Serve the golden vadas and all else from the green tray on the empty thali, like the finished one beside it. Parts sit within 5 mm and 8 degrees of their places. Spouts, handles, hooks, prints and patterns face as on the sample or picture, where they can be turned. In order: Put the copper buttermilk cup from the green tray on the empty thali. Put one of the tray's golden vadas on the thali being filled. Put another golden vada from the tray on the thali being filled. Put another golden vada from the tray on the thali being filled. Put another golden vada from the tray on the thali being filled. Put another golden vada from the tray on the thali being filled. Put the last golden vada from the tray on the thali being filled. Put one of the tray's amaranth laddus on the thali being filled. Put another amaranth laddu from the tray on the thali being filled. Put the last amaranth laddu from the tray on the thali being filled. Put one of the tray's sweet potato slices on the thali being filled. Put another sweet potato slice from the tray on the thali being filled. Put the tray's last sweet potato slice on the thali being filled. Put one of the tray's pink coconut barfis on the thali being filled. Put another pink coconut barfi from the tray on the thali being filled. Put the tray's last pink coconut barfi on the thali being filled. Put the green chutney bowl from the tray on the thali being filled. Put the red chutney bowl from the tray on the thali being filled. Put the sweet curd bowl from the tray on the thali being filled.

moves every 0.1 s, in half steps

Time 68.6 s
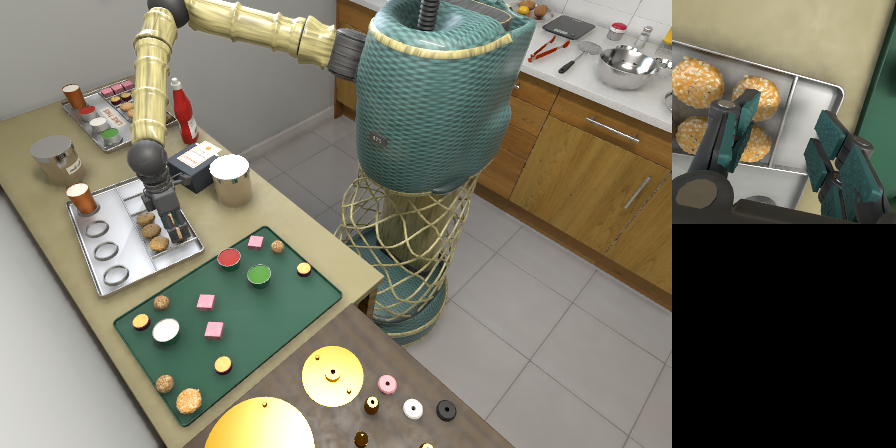C548 R391714440504600493555492417064e382614559

R526480405502510501500
R529492404502510501500
R529496402502510501500
R532498401502510501500
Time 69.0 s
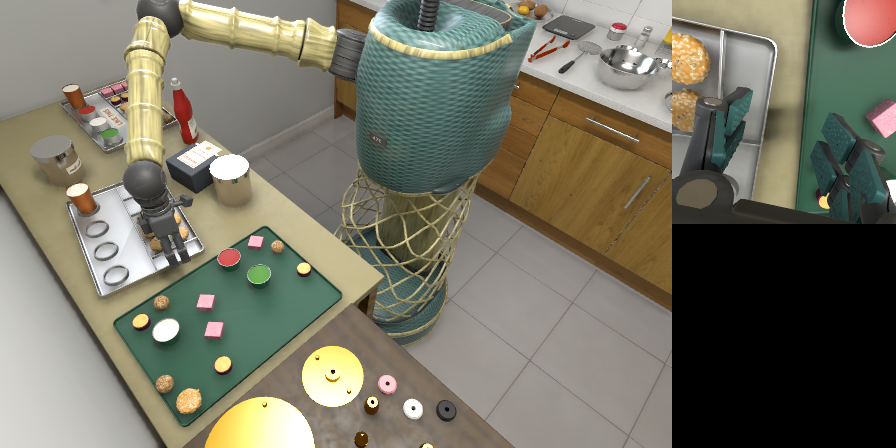C548 R397712419504600495549494413068e383611536

R530498400500510500500
R530500400499508502500
R528500404501508503500
R529498402502510501500
